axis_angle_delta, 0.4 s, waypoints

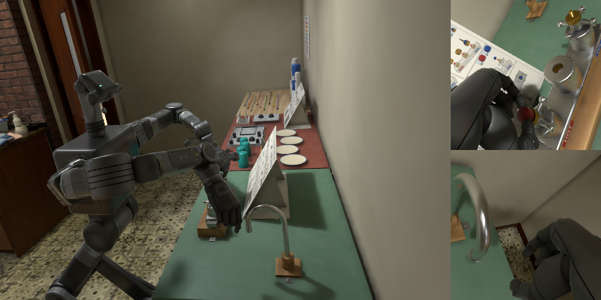R 498 -204 202, 0 0 -100, 65 -76 0, 21, tips 15 21 124, 15 72 126, 6 44 75, -10 40 66, -21 39 60. L 380 233 141, 1 0 -100, -78 63 -1, 7, tips 17 -31 106, 18 -61 108, 7 -45 63, -10 -43 55, -22 -42 51. Base. Camera 664 -969 747, -19 91 -36, 98 16 -11

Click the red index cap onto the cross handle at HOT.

right position: 0.0 0.0 0.0; gripper: 2.1; thumb: 0.0 0.0 0.0; index: 0.0 0.0 0.0; middle: 0.0 0.0 0.0; ring: 0.0 0.0 0.0; little: 0.0 0.0 0.0
left rotation: -0.03 -0.87 0.49 0.1; gripper: 1.2; thumb: 0.0 0.4 0.0; index: 0.0 -0.4 0.0; middle: 0.0 -0.1 -0.1; ring: 0.0 0.0 0.0; little: 0.0 0.0 0.0
base: 0.0 0.0 0.0
